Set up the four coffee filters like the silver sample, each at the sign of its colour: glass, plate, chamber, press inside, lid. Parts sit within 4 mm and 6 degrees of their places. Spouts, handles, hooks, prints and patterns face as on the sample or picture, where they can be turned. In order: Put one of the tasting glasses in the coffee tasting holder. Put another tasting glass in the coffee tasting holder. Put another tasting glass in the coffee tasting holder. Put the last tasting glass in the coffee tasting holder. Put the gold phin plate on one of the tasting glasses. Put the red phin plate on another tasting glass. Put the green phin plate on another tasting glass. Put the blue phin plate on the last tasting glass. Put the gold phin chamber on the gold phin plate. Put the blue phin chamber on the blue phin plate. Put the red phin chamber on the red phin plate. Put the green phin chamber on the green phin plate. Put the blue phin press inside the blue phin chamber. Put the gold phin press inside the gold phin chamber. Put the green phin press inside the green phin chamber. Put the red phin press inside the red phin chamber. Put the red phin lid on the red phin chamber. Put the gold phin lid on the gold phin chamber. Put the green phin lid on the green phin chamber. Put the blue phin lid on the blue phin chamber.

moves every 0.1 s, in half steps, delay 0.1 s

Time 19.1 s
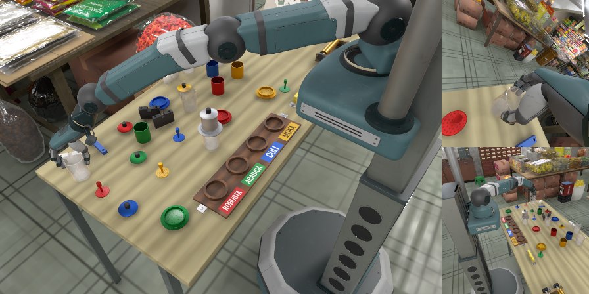C546 R390674411498600500400498494049t515513624i524577625m506578625e500582421

R585450502
R601462500
R609474498501498498500
R613480496
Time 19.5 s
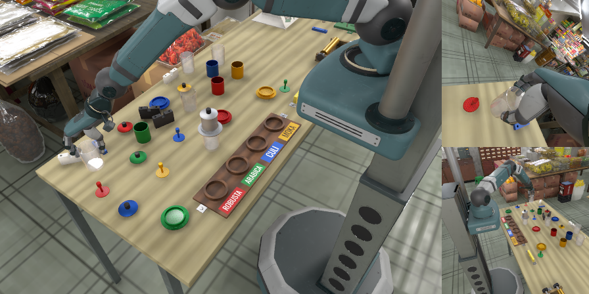C546 R404666411497600500400497494049t515513624i524577625m506578625e504560421

R614486492499496497500
R614490487
R614496484499496497500
R613498482501494498500
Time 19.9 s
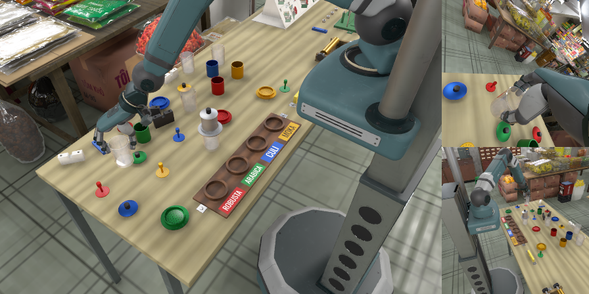C546 R430662409497600500400497492049t515513624i524577625m506578625e515538420

R613502479501492498500
R612504476499492497500
R611508471499492497500
R610510468499490497500
